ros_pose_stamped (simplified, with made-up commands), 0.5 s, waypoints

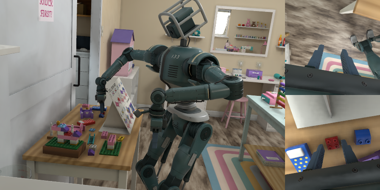R 306 -492 28, -9 4 -100, 50 87 -1, 41. L 414 367 153, -1 1 -100, -53 -85 0, 42. Base. Camera 1039 1290 638, -49 -83 -24, -87 49 8
right_pose: {position: {x: 0.3065, y: -0.4919, z: 0.0278}, orientation: {x: -0.259, y: -0.965, z: -0.009, w: 0.047}}
right_gripper: {position: 0.0415}
left_pose: {position: {x: 0.4141, y: 0.3675, z: 0.1531}, orientation: {x: -0.961, y: 0.277, z: 0.005, w: 0.001}}
left_gripper: {position: 0.0415}
base: {forward: 0.0000, left: 0.0000, turn_left: 0.000}

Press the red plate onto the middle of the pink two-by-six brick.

right_pose: {position: {x: 0.3062, y: -0.4914, z: 0.0145}, orientation: {x: -0.259, y: -0.965, z: -0.009, w: 0.046}}
left_pose: {position: {x: 0.4140, y: 0.3672, z: 0.1531}, orientation: {x: -0.961, y: 0.277, z: 0.005, w: 0.001}}
